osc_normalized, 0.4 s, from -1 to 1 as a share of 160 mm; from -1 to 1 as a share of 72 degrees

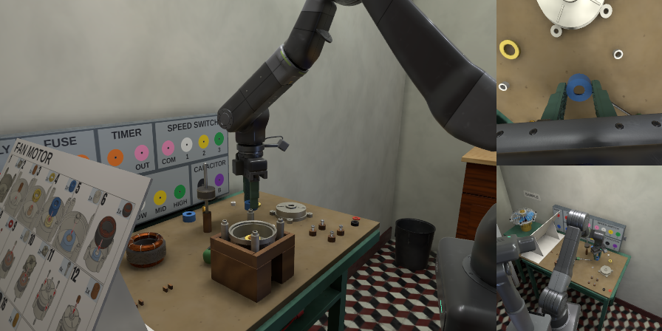R 602 -170 73, 0 0 -100, -71 70 0, 33. Base. Camera 243 608 381, 41 -88 -24, -91 -42 -1

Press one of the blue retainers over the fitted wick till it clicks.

[-0.220, 0.460, 0.272, 0.000, 0.000, 0.000, 0.57, 0.000, 0.000, 0.000]
